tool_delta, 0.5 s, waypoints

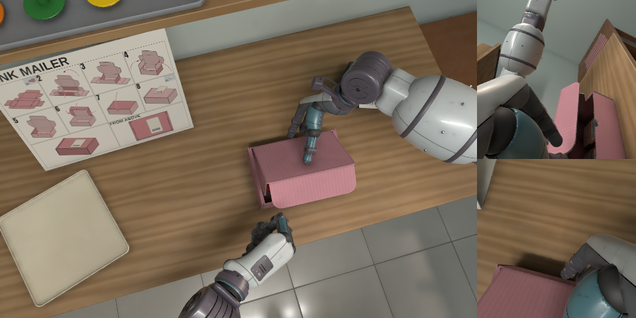R 167 898 302, -29 66 -70, -16 69 71, 80, tips 22 -10 152, 21 126 154, 9 54 93. L 78 828 93, 4 76 65, -84 38 -40, 2, tips 21 -42 153, 24 -74 155, 9 -55 93. Camera 1007, 2 96 28, 100 -2 0

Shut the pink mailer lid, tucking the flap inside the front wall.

R500501500500500500494t500506501i500500500m500500500 L554417515489464528498t500490497i501510497m500501496
